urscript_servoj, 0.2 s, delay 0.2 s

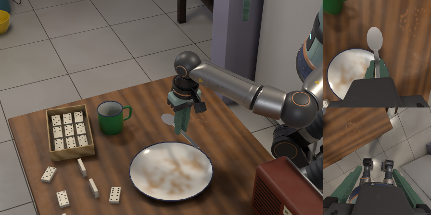R joints 117 6 -83 89 -63 99 -93, 346 34 287, 0 0 -100, 0 -100 0, 80. L joints 65 59 -58 86 80 -92 -26, 491 368 78, 8 -9 -99, -75 -66 0, 10. Torso joints 259. Camera 332 1466 1007, 15 -78 -61, -98 -18 -1
servoj([2.0379, 0.1089, -1.4523, 1.5568, -1.1026, 1.7312, -1.6270]) # right
rq_move(0) # right
servoj([1.1324, 1.0362, -1.0160, 1.5016, 1.3939, -1.6127, -0.4547]) # left
rq_move(222) # left
set_torso([0.259])

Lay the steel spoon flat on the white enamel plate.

servoj([2.0378, 0.1095, -1.4525, 1.5577, -1.1027, 1.7311, -1.6269]) # right
servoj([1.1225, 1.0901, -1.0144, 1.2803, 1.3955, -1.5731, -0.7164]) # left
rq_move(254) # left
